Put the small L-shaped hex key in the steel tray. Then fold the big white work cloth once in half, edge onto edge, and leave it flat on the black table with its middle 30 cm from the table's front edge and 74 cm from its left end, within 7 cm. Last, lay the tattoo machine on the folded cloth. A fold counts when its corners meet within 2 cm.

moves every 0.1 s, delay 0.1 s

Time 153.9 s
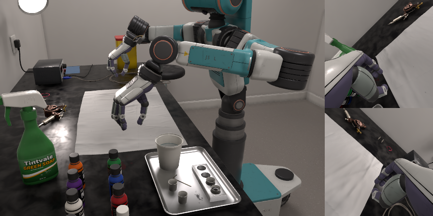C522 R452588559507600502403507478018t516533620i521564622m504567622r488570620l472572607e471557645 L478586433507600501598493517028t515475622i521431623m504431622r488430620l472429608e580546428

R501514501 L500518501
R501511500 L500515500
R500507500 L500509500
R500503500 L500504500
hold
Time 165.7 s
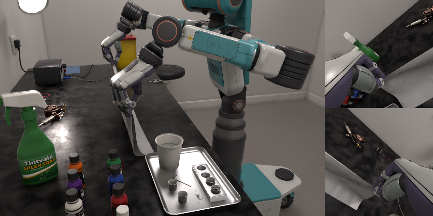C522 R444574548507600502403508478000t514541622i521553621m504552622r488548619l472550606e468538635 L474575422500600500595500531000t516457621i522449620m503449623r487453620l472450606e577545428

R470525493 L470524492499496504500e482494499
R472526494499500502500e497517495 L471526494498497505500e482494500
R474527495499500503500e497520495 L473527495497497506500
R475529495499500504500e497519494 L476527494497496508500
R478527495498500507500e499516497 L479527495496496510500
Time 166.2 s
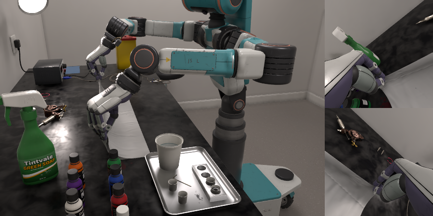C522 R430588544505600501403505477000t514541622i521553621m504552622r488548619l472550606e466545632 L459588419492600497593509537000t516457621i522449620m503449623r487453620l472450606e569543428

R482525496498500507500 L482525496496496511500
R483521497499500506500 L483522497496496510500
R485517497499500504500 L485517497
R487511497 L487511498499499502500
R489506498 L490506498
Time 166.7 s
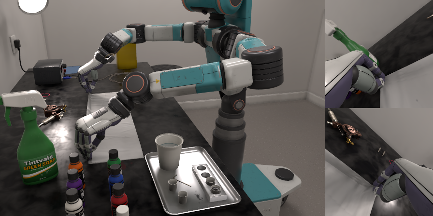C522 R419600542496600499403495477000t514541622i521553621m504552622r488548619l472550606e466553629 L449600416478597490588524541000t516457621i522449620m503449623r487453620l472450606e563545429

R491506498 L492505498
R495503499 L494503500
R499500501t503519491i499489496
R500499501t502512494i500495498m500501499r500505501l499504501 Lt501490495i498504499m501501498r500495500l499496501
Rt501498498i500505501m500509500r500511501l499512502 Lt500504499i499493502m500492500r500489501l499489502
